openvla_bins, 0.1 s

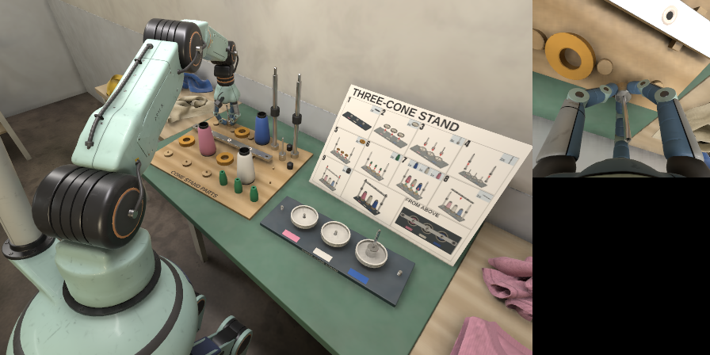R -139 -216 1129, 1 75 66, -73 -45 51, 17, tips 0 -14 146, 16 9 146, -15 9 146. Base. Camera 1397, -1 -75 -66

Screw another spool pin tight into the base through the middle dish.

129 121 120 128 128 128 5 128 128 128 128 128 128 128 128 128 128 128 128
